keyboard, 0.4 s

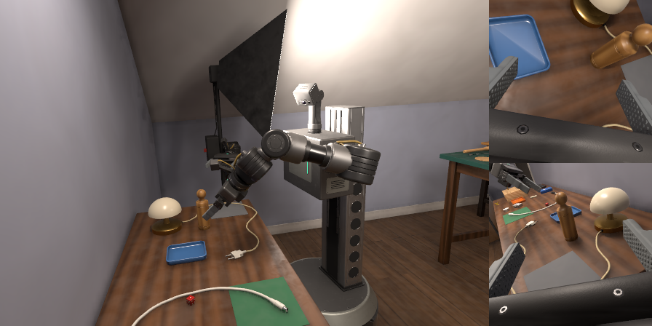R -128 323 1289, -27 7 -96, -96 0 27, 110. L -109 337 858, -61 68 41, 34 -25 91, 110. Camera 488, -1 24 97, 100 5 0

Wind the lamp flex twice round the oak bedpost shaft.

L> d24 f35 s11 k5 q12 l12
